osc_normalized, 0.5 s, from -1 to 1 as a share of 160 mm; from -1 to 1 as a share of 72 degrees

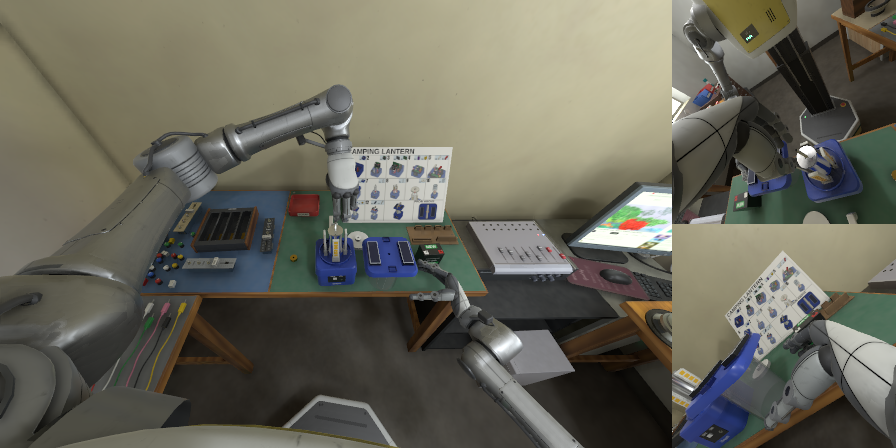R 519 -189 72, 29 94 -19, 95 -30 -1, 104, tips 9 -11 133, 25 111 135, 7 113 135, -11 113 132. L 567 65 275, 1 0 -100, 93 36 1, 23, tips 15 -30 134, 26 -68 135, 6 -68 135, -11 -44 71. Base. Head 8 46. Camera 134 10 681, 69 10 -72, 14 -99 0

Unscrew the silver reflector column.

[0.000, 0.000, 0.000, 0.000, 0.000, 0.000, -0.99, 0.000, 0.000, 0.000, 0.000, 0.000, 0.000, 0.000, 0.000, 0.000, 0.000, 0.000, 0.000, -0.021, 0.023, -0.024, 0.002, 0.001, -0.023, 0.62, 0.003, -0.016, 0.001, -0.004, 0.002, -0.001, 0.006, -0.003, 0.003, 0.000, 0.000, 0.000, 0.000, 0.000, 0.000, 0.000, 0.000]
